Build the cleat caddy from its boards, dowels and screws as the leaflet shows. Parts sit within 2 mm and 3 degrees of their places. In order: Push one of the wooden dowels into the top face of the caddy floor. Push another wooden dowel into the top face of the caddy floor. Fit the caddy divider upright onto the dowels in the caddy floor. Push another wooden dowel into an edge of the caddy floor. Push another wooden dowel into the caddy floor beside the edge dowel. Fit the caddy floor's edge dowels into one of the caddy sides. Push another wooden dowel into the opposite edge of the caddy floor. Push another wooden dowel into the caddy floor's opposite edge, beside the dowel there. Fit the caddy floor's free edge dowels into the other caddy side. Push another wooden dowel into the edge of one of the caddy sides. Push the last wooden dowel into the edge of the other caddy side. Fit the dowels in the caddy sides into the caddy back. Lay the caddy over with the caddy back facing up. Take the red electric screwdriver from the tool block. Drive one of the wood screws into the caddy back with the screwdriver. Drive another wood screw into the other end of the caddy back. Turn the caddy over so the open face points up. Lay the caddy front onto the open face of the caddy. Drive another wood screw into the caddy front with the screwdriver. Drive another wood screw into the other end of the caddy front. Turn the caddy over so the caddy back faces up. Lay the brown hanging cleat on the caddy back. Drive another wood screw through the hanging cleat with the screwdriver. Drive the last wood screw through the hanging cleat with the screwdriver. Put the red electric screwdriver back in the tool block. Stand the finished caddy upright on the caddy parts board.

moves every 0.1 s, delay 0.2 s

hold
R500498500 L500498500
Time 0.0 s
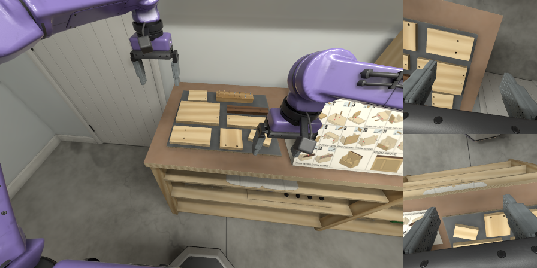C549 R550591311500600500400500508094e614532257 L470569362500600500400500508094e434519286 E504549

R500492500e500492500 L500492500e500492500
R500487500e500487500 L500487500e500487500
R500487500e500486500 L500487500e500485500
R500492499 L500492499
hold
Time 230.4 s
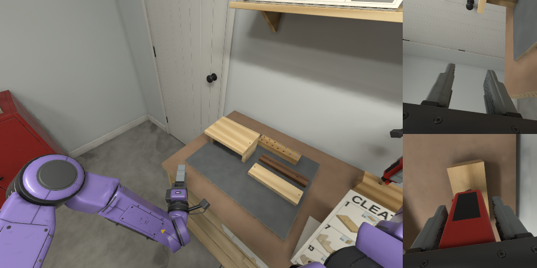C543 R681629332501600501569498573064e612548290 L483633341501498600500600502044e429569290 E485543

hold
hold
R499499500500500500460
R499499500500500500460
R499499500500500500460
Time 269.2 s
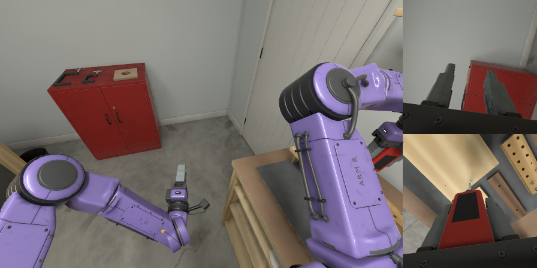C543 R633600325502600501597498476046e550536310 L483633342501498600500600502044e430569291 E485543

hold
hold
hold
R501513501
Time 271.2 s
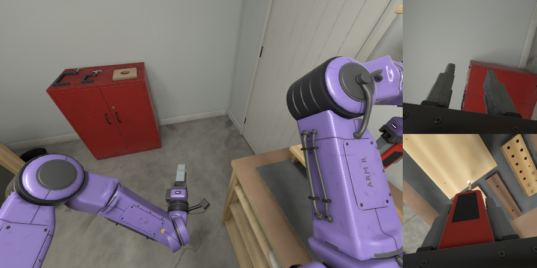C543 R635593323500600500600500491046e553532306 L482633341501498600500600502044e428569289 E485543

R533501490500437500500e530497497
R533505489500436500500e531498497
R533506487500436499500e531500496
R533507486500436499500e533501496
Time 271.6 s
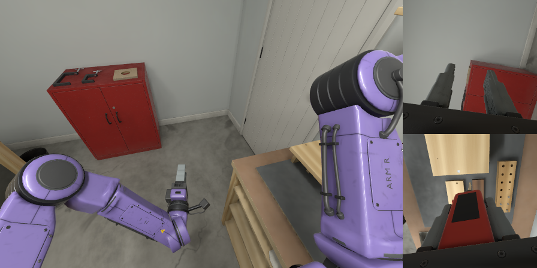C543 R644590320499600500584501554046e563531305 L482633341501498600500600502044e428569290 E485543

R534509486501435499500e534502495
R536512487500435500500e535503494
R536515487500435500500e536505493
R536516487500436500500e536507492
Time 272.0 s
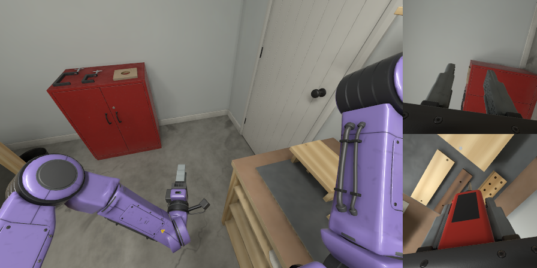C543 R655593316500600500529500596046e574531304 L483633341501498600500600502044e429569290 E485543

R535517487500436499500e535508491
R533518488501436499500e534509490
R532519488500435499500e533510490
R532521489500435499500e533511489
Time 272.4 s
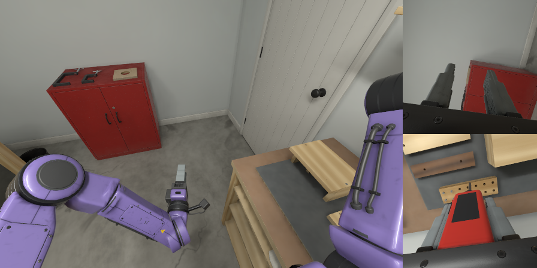C543 R667598311499600500460500592046e585533301 L482633341501498600500600502044e429569290 E485543

R531522489500436499500e532512489
R528523490500441499500e529512489
R523522492501447500500e525512490
R518524493500461500500
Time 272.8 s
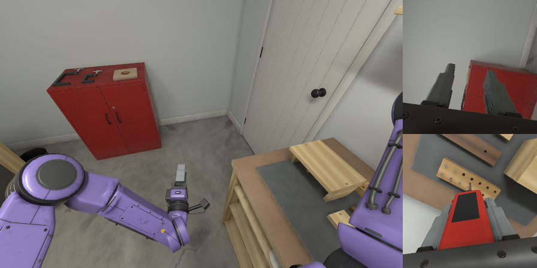C543 R678606307500600500407500536046e596537297 L482633341501498600500600502044e428569290 E485543

R514524495500475499500
R509519496500487499500
hold
hold
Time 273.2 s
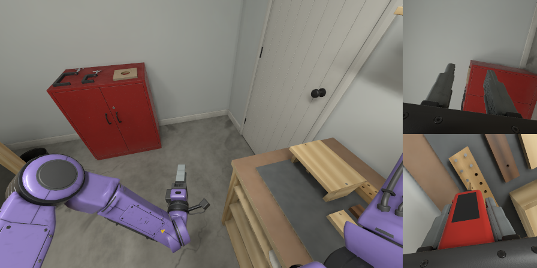C543 R683613306500600500400500503046e602541295 L482633341501498600500600502044e429569290 E485543

hold
hold
hold
R499501501
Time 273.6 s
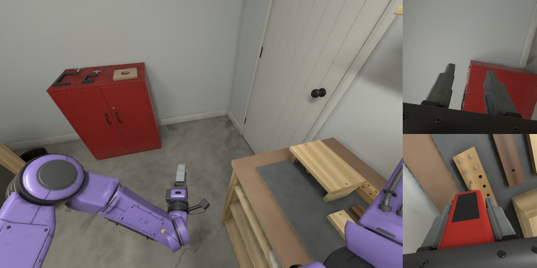C543 R684615305500600500400500499046e602542295 L482633341501498600500600502044e429569290 E485543

R499503501501501500500
R498505501
R499505500
R499506500
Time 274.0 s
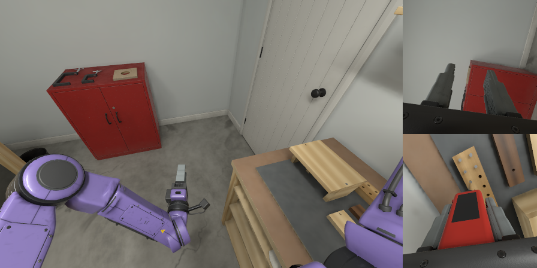C543 R684616306500600500400500500046e602542295 L482633341501498600500600502044e429569290 E485543

R499506499
R499506500
R499505500
hold
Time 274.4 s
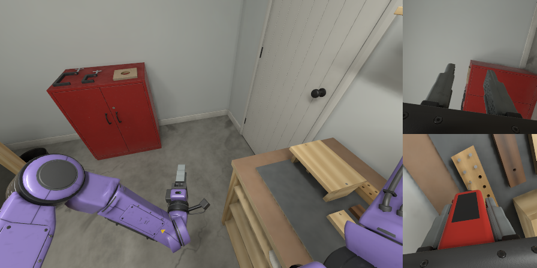C543 R684619306500600501400500500046e603543296 L482633341501498600500600502044e429569290 E485543

hold
hold
hold
hold
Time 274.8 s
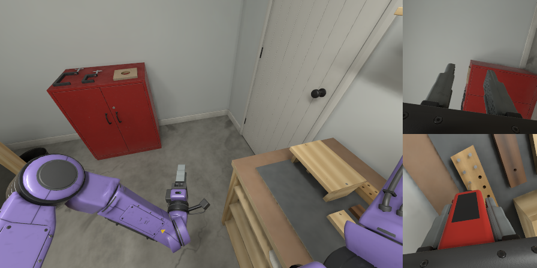C543 R684619306501600501400501500046e603543296 L483633341501498600500600502044e429569290 E485543

hold
hold
hold
hold
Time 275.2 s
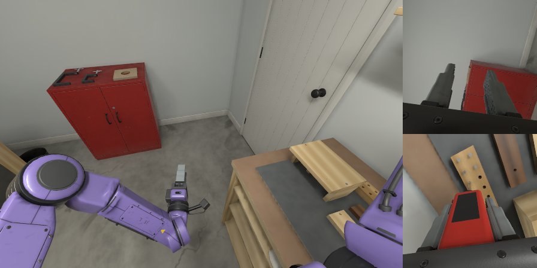C543 R684619306501600501400501500046e603543296 L483633341501498600500600502044e429569290 E485543

hold
R500487500
R499472501
R492457511501501500500
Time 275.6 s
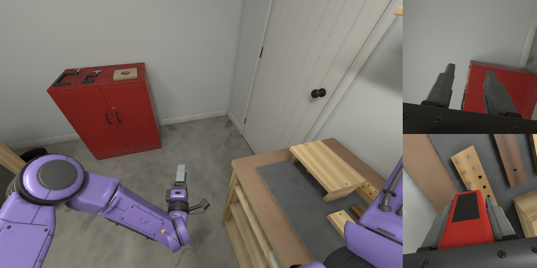C543 R684619306500600501400500500046e603543296 L483633341501498600500600502044e429569290 E485543

R482451524502503499500e478480503
R469454540506511497500e465478511
R460462554509520495500
R453468562512527495500
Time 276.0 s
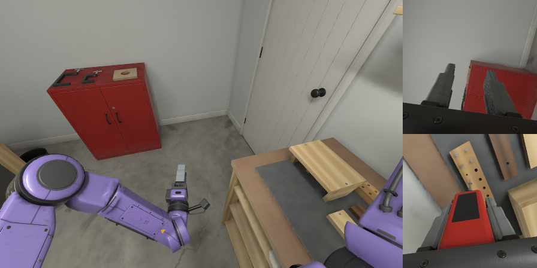C543 R680606312502600503400501504046e597537297 L482633342501498600500600502044e429569290 E485543

R450471565514532496500
R448472564514534497500e441487514
R447472563513534499500e443493513
R446472562512534501500e447498512
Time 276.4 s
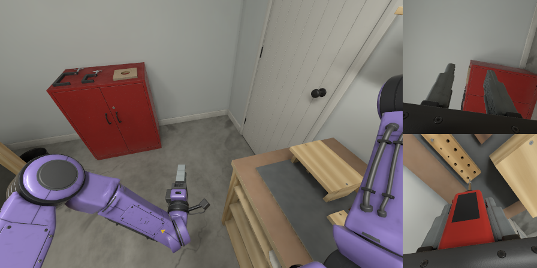C543 R665596332510598515407504536046e579530301 L482633341500498600500600502044e429569290 E485543

R445473562510533503500
R443474560508533505500
R442474558505532507500
R442475554501532509500e479506506
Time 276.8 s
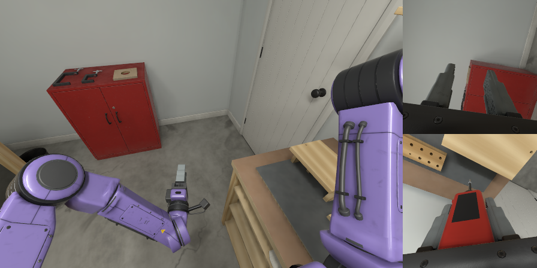C543 R646587354516596521430496571046e563530305 L483633341501498600500600502044e429569290 E485543

R443476549497532512500e493509507
R446480542493531513500
R451484534489528514500
R462496520488521512500
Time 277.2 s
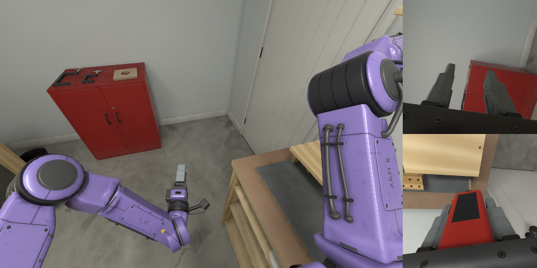C543 R630581368511598515455491589046e559532307 L483633341501498600500600502044e429569290 E485543

R474507507489514509500
R486519499493508506500
R493524497
R497519498498501501500
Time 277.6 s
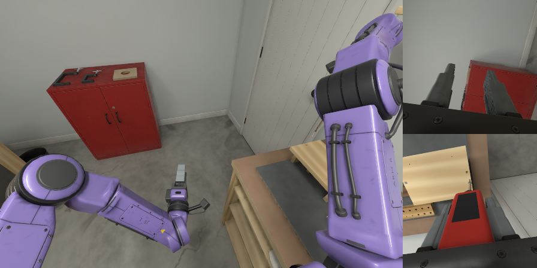C543 R620582373502600502474499597046e564535309 L482633341501498600500600502044e429569290 E485543

R499511499
hold
hold
hold
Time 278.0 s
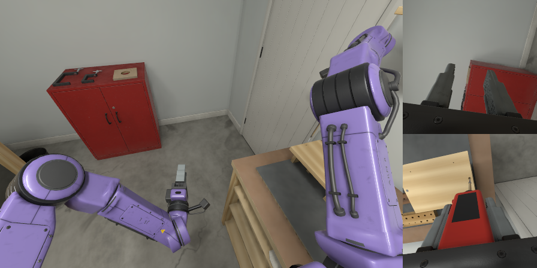C543 R619587373501600500475500597046e563536310 L483633341501498600500600502044e429569290 E485543

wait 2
R499501499
R500504499
R499506499
R500507499
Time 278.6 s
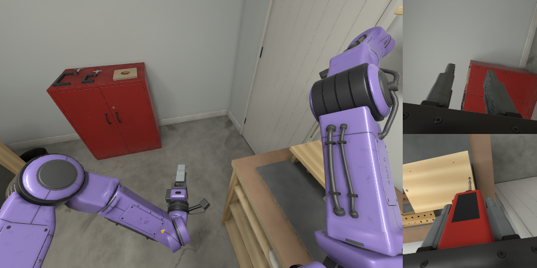C543 R619588373501600500475500597046e563537310 L482633341501498600500600502044e429569290 E485543

R499507499
R500506499
R499506499
R500506499
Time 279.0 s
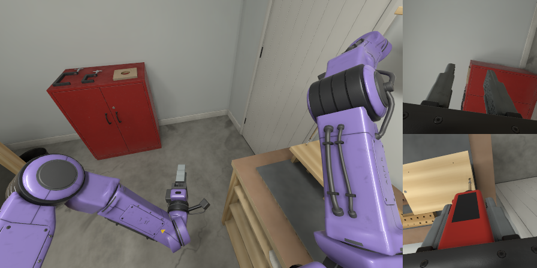C543 R619591373501600500475500597046e562537311 L482633341501498600500600502044e429569290 E485543

hold
R500502499
hold
hold
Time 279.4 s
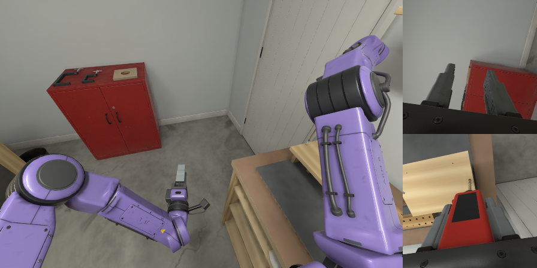C543 R619593373501600500475500597046e562538311 L483633341501498600500600502044e429569290 E485543

hold
R499501499e498503502
R499504500e497504503
R499506500
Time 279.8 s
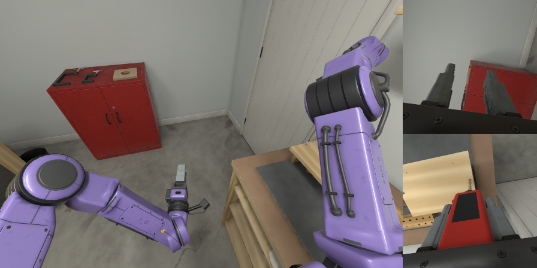C543 R619593373501600500475500597046e561538311 L483633341501498600500600502044e429569290 E485543

R499506500
R500505499
R500504499
R500504499
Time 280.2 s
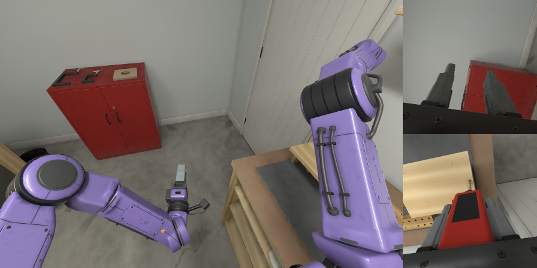C543 R619595373501600500475500597046e561539312 L482633341501498600500600502044e429569290 E485543

R499503499
hold
hold
R500502500
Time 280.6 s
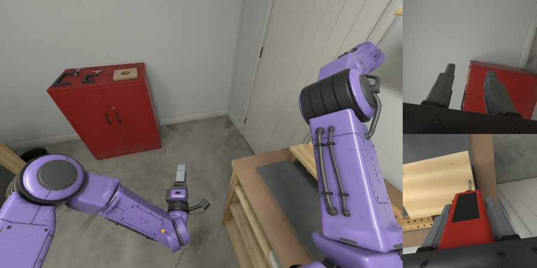C543 R619596373501600501475500597046e560540312 L483633341501498600500600502044e429569290 E485543

hold
hold
hold
R500504500
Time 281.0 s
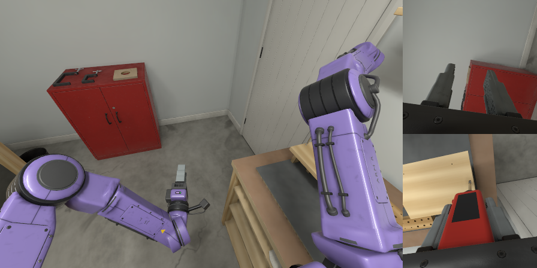C543 R619596373501600500475500597046e560540312 L483633341501498600500600502044e429569290 E485543

R500507500
R500509500
R500511500
R501512500
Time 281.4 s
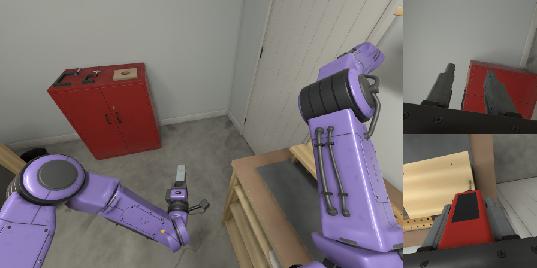C543 R619596373502600501474500597046e560540313 L483633342501498600500600502044e429569290 E485543

R501513501
R502514501
R502515501
hold
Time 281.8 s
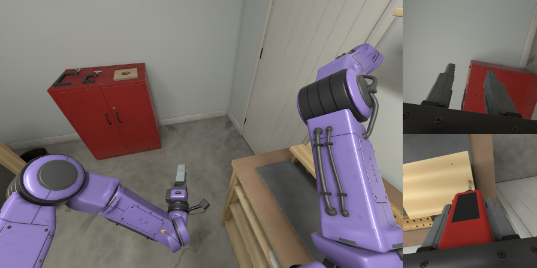C543 R619597374502600502474499597046e560540313 L483633342501498600500600502044e430570291 E485543

hold
R502515501
hold
R501515501
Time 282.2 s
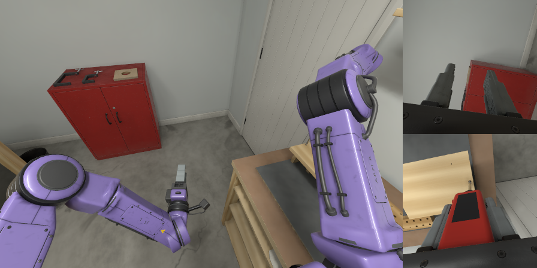C543 R620597374502600502474499597046e560540314 L483633342501498600500600502044e430570291 E485543

R501515501
R502515501
R502515501
R502515501
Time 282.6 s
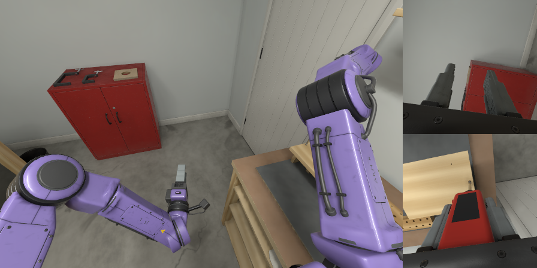C543 R619597374503600502474499596046e560540314 L483633342501498600500600502044e430569291 E485543

R502515501
R502515501
R502515501
R502515501
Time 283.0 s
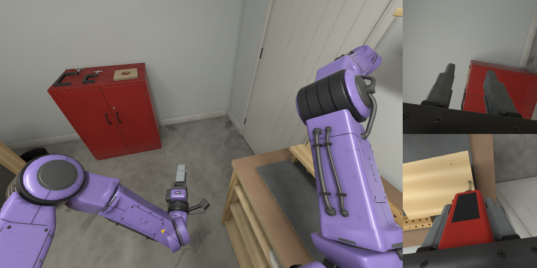C543 R620598374502600502474499596046e560540314 L483633342501498600500600502044e430569291 E485543

R502515501
R502515501
R501516501
hold
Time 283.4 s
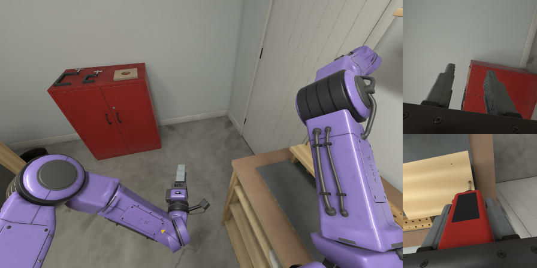C543 R620598374502600502473499596046e560540314 L483633342501498600500600502044e430569291 E485543

R502515501498501502500
R502515501
R502515501
hold
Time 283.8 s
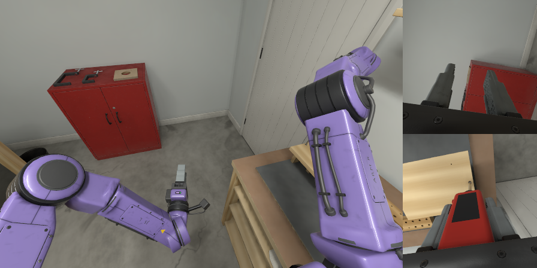C543 R620599374502600502473499596046e560540314 L483633342501498600500600502044e430569291 E485543

R501515501
R501516501
hold
hold
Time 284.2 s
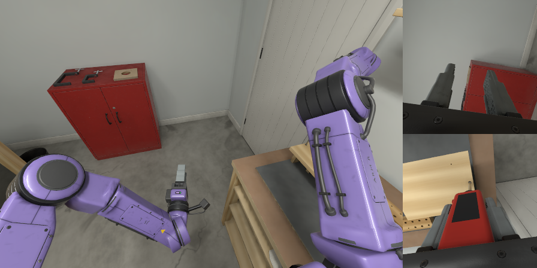C543 R620599374502600502473499596046e560540314 L483633342501498600500600502044e430569291 E485543

hold
R502515501
R502516501
hold
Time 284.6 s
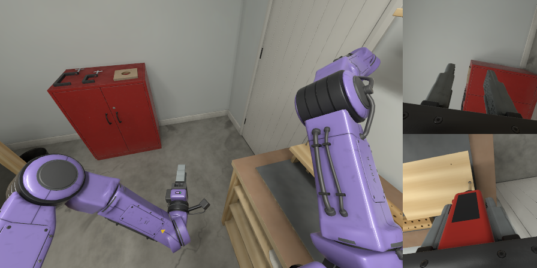C543 R619599374502600502473499596046e560541314 L483633342501498600500600502044e430569291 E485543

hold
hold
hold
R501516501
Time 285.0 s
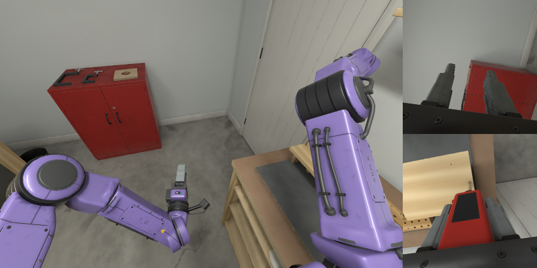C543 R620600374502600502473499596046e560541314 L483633342501498600500600502044e430569291 E485543

hold
hold
hold
R502515501
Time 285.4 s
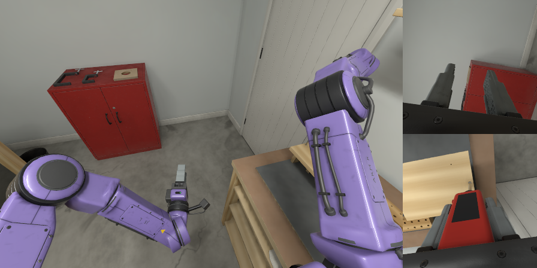C543 R620600374503600502473499596046e560541314 L483633342501497600500600503044e430569291 E485543

hold
hold
hold
R502515501
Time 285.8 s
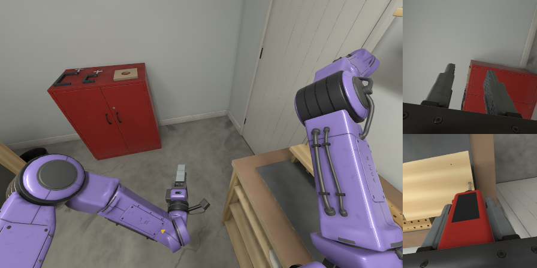C543 R620600374502600502472499596046e560541314 L483633342501498600500600502044e430569291 E485543

hold
R502516501
hold
hold
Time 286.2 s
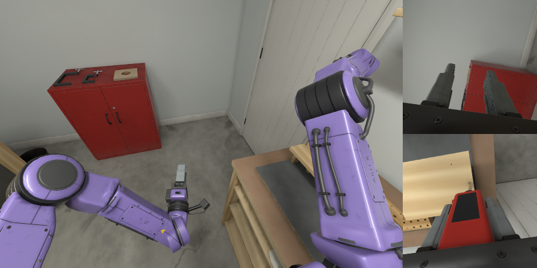C543 R620600374502600502472499596046e560541314 L483633342501498600500600502044e430569291 E485543

hold
hold
hold
hold
